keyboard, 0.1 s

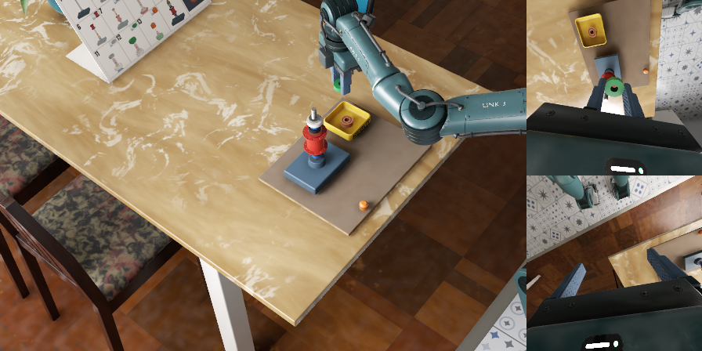R 507 1209 1312, 0 100 0, -79 0 -61, 110. L 52 1298 1295, 0 100 0, 43 0 -90, 30. Camera 1573, -7 78 63, 100 9 0

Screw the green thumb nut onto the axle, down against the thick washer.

L> a13 r5 s5 q8 x30
